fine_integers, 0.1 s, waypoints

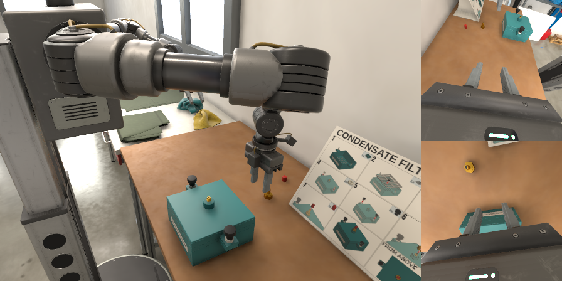R 481 -284 950, -1 0 -100, 13 -99 0, 44. L 487 240 1035, -2 -85 -53, -100 1 1, 40. Base. Camera 81 -813 1454, 36 80 -48, 91 -41 0
48081,-28433,95004,-31328,-2039,130,4392,48746,24004,103505,15962,-16105,8751,4004,0,0,0

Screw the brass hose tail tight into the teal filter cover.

49970,-27102,94336,-30624,-7022,70,4392,48782,24016,103528,15960,-16103,8750,4004,-6,0,-5
